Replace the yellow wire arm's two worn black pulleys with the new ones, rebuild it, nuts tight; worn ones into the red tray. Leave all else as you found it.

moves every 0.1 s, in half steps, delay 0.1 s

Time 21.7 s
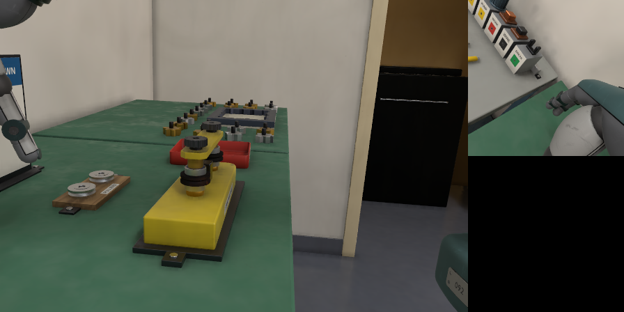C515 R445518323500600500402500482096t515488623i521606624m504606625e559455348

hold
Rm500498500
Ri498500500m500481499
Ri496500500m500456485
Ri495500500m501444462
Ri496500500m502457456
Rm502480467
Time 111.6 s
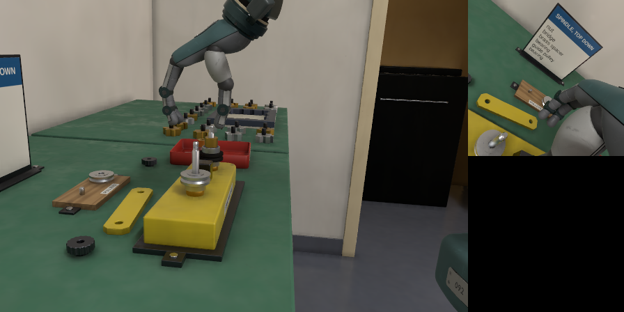C515 R487522392500600500406500535053t515513624i524581625m506581625e596446356

R494506611502524501500
R497510611502522501500
R499514612502522501500
R499518612502520501500
R497522611502518501500
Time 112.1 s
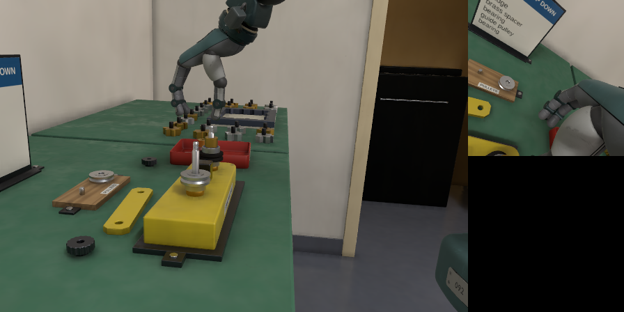C515 R486524421499600500415499553053t515513624i524581625m506581625e586447363

R497526611502518501500
R498530609503516503500
R498534607503516503500
R498538604502514501500
R498544601502512501500
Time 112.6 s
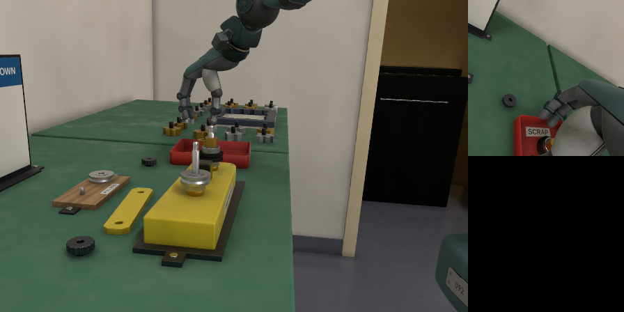C515 R484531448498600501425498566053t515513624i524581625m506581625e574451375

R498546591502512501500
R500542574502510501500
R500534552
R501522533502502501500
R501510514502502501500
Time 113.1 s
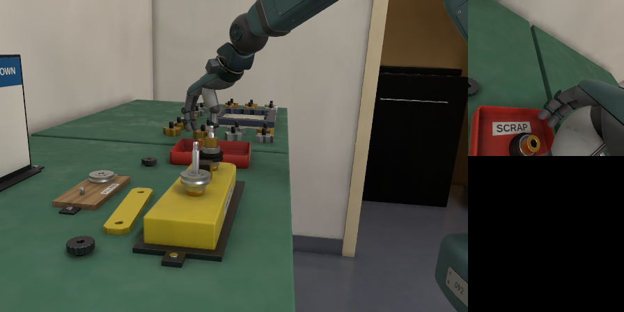C515 R483542467498600502430497572053t515513624i524581625m506581625e566459388

hold
hold
R503512500t500505500i499495500m500495500
R503524500
R501530498t500502500i500499500m501500500
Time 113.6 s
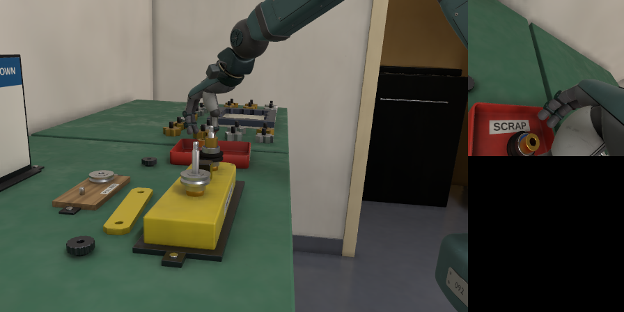C515 R484544468497600502431496572049t515515624i524578626m506578625e565460390

R501528498t500507500i500498500m500498500
R500524500t499500500i500499500m500500501
R500522500t500507499i500495499m500495499
Rt500499500i500499500m500499500
R501504498
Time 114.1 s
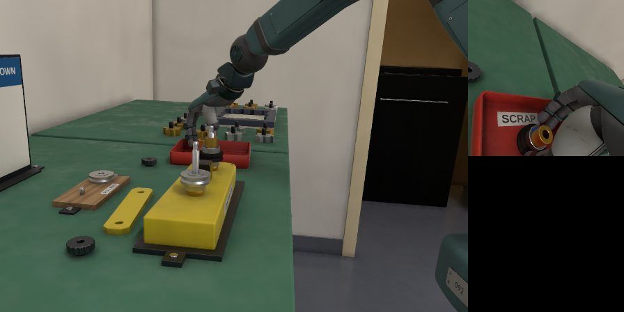C515 R484551468498600502431497572039t515520624i524574625m506575625e563462391

hold
R500500500
Rt500505500i500495500m500495500
Rt500505500
Ri500495500m500495500
Rt500504500i500495500m500495500
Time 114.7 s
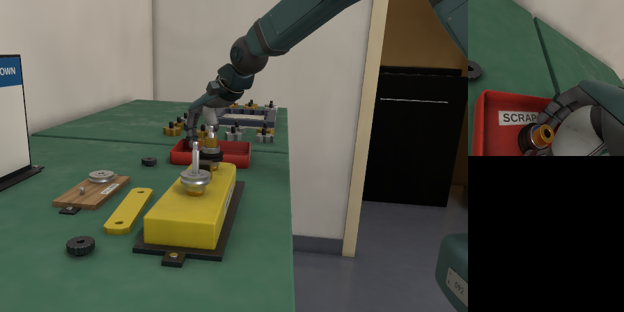C515 R484551468497600502431496572035t515522624i524572626m506572625e563462391

Rt500504500i500495500m500495500
Rt500504500i500495500m500495500
Rt500504500i500499500m500495500
Rt500502500i500499500m500499500
Rt500506499i500497499m500498499
Rt500506498
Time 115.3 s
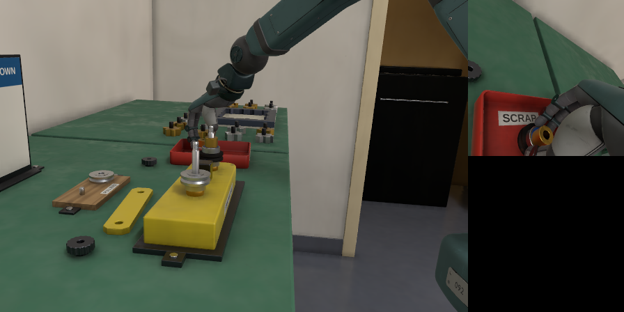C515 R484551468497600503431496572026t515526625i524566626m506566626e563462391

R500498500t500507498i499495499m500496499
R500486494
R500472487500498500500
R503460466500496500500
R503454444500492500500t501507499
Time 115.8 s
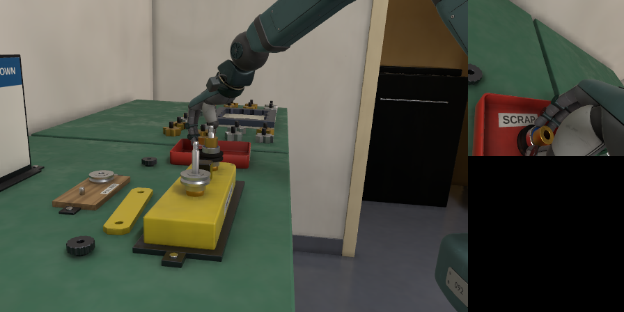C515 R484548467498600502430497572024t515527624i524565625m507566626e564460390

R503450423500490500500
R505448412500488500500
R504448403500486500500
R504450400498486499500
R504452398498486499500
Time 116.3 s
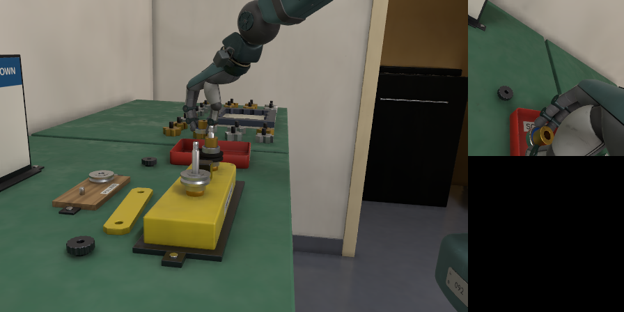C515 R485535447497600503424496565024t515526625i524565625m507565626e574452376

R504456398498484499500
R503460395500482500500
R502464393500482500500
R502468391498480499500
R503474389498480499500
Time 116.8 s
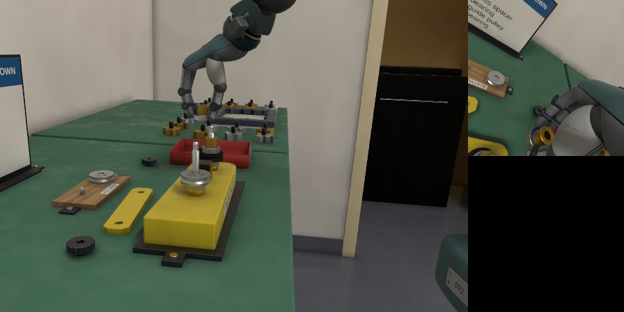C515 R487524421497600503415496552024t515526625i524565625m507565626e587447362

R504482388498478499500
R503490386498478499500
R502502391498478499500
R501512401499478502500
R501516422499484502500
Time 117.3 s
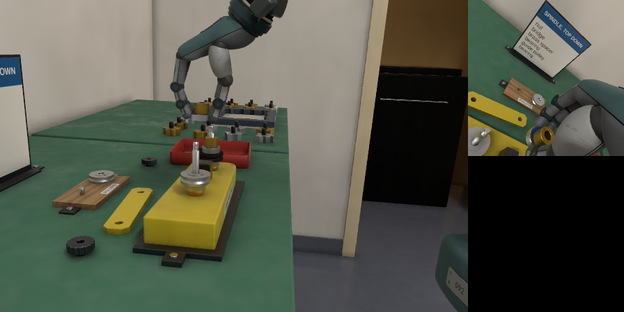C515 R489520393497600502406496534024t515526625i524565625m507565626e598446355

R500516445498488499500
R498510469
hold
hold
hold
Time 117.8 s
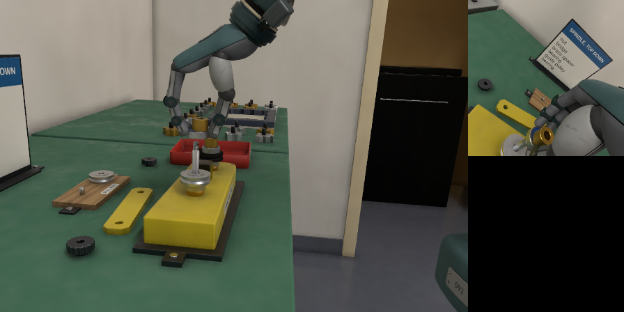C515 R489523381497600501403497526024t515526625i524565625m507565626e601446355

hold
hold
R497506500
R494512500i500497499m500496498
R494516500500500500500
R497516500
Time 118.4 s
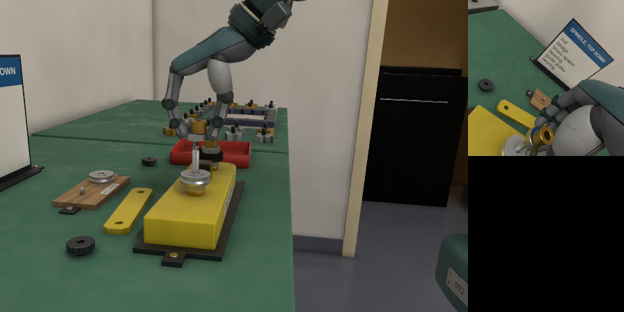C515 R488525381497600501403497526024t515526625i524565625m507565626e600446355

R500514500
R500514500
hold
hold
hold
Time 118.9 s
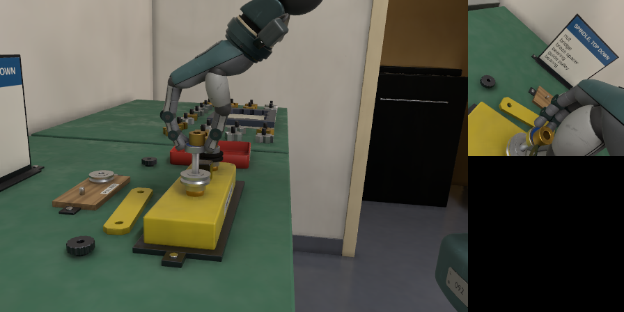C515 R488528381497600501403497526024t515526625i524565625m507565625e598446355

Rt501504500i500499500m500498500
R500500500t500501500i500499500m500499500
Rt500498500i500502500m500502500
Rt500496500i500504500m500504500
Rt500495500i500505500m500505500
Rt500497500i500504500m500504500
Ri500503500
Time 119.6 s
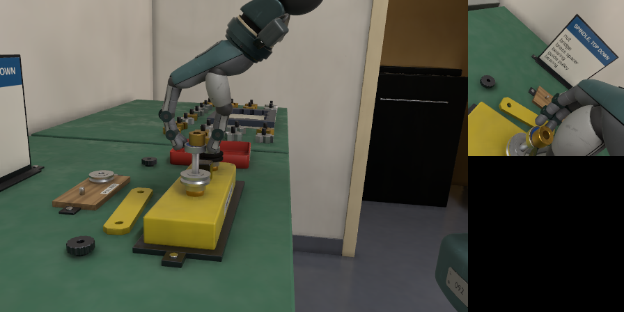C515 R488528381497600501403497526033t515522625i524569625m507570625e598446355

Rt500501500
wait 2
R500494500
R504482498t500500499
R506478500
hold
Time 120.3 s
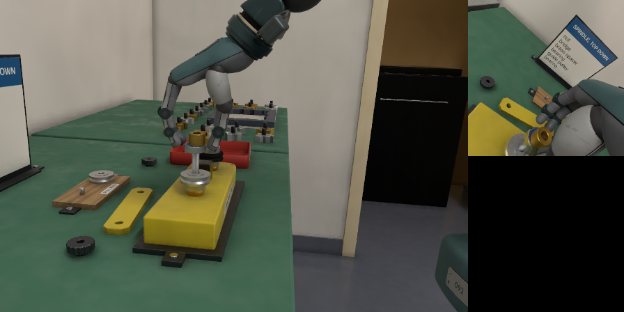C515 R488527381497600501403497526034t515522625i524571625m507571625e599446355

R500498500
hold
hold
Rt500504500i500495500m500495500
R500500500
Ri500494500m500495500
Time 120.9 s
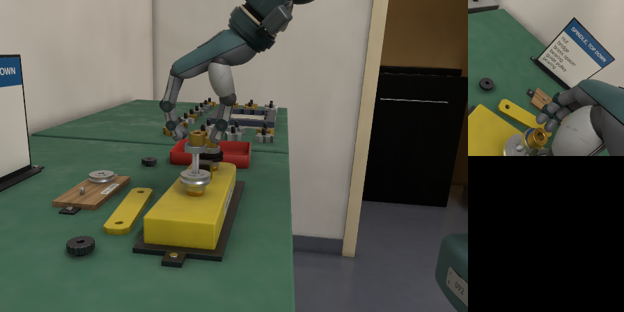C515 R489525380497600501403497526033t515523624i524571625m507570625e600446355

Rt500503500i500494500m500495500
Rt500503500i500494500m500495500
Rt500503500i500494500m500495500
Rt500503500i499494500m500495500
Rt500504501i499499500m500499500
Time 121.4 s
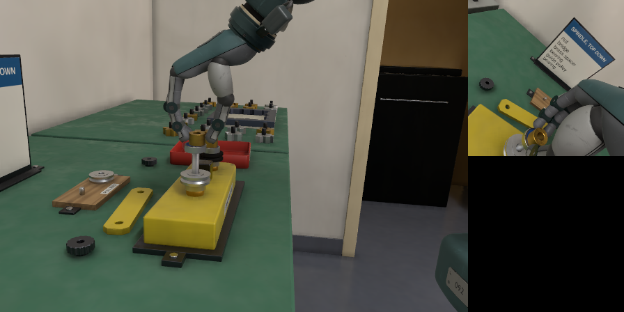C515 R489525380497600501403497526020t515528624i524562626m507562625e600446355

Rt500504500
Rt500502500i499495499m500497499
Rt500509497i499491497m499493497
Rt501515495i498487496m499489496
R501506498t502518493m499489495
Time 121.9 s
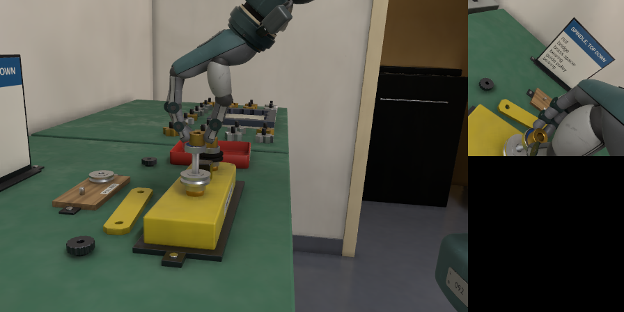C515 R489525380497600501403497526016t515530625i524560626m507561626e600446355

R503516500t502519494i498488496
R503524500
R503532500500500500500i498488496
R503538500500500500500m500490497
R504542498502500501500
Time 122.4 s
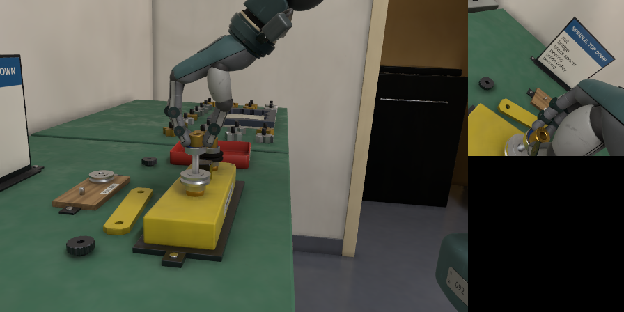C515 R488527381495600501403495526013t515531624i525558626m506559624e600446355

R504544498502500501500
R504554498500500500500
R504562498498500499500
R504552498500500500500
R504538498
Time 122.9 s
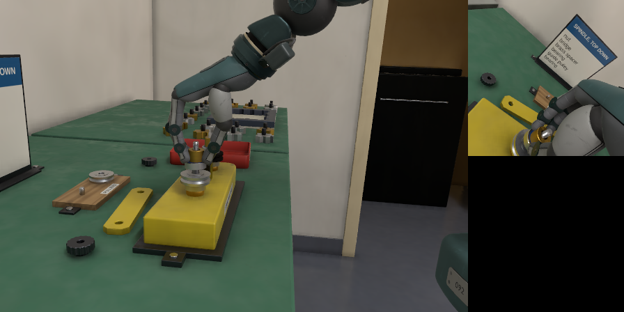C515 R488534381491600502404491526013t515531624i525558626m507559625e598446355

R504532498500500494500
R501532498496500486500
R501532498496500480500
R501530498494500482500
R504530498496500486500
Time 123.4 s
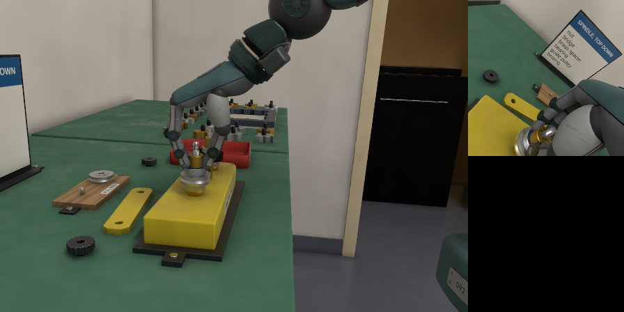C515 R488535381496600501403495525013t515530624i525558625m507559624e596446356

R507522498
R507510498498500496500
R507504498498500499500
R507504498
R504504498
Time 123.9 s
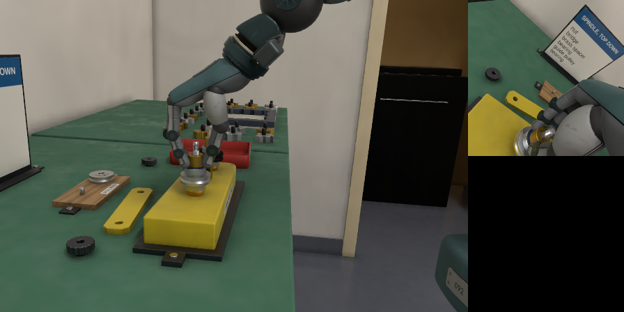C515 R488534381499600500403499526013t515531624i525558626m507559625e595446356

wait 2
Rt501509497i498494498m499495498
Rt499500500i500499500m500499500
Rt500498500i500502500m500502500
Rt500496500i500504500m501504500
Rt500490500i501513499m500511500
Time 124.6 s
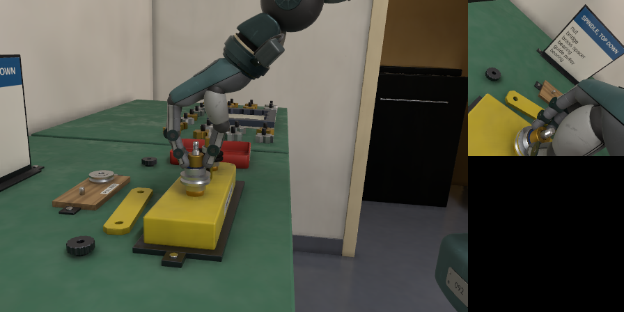C515 R488534381500600500403500526016t515530624i525560626m506561625e595446356

Rt500481500i499524498m500524500
R501504498500500500500t500485500i498523498m500526499
Ri498511499m500519499
Ri499501500m500502500
Ri500497501m500495501
